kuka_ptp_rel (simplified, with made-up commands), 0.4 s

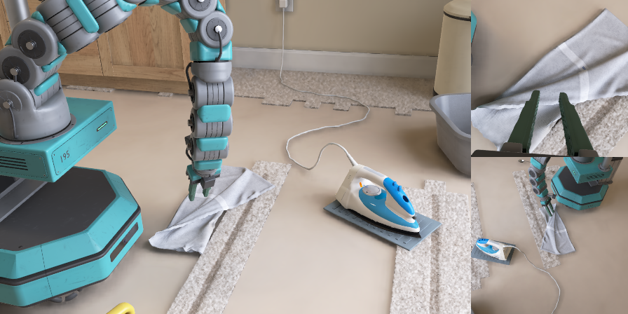R joints -9 21 -17 30 96 15 -12, 337 230 92, -34 36 -87, 72 69 0, 30. Torso joints 108. Camera 864 -912 885, -30 83 -48, 95 31 -5

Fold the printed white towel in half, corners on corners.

PTP_REL {A1 -6.39, A2 0.85, A3 5.37, A4 -1.78, A5 2.97, A6 -1.52, A7 13.05}
GRIP(37.1)
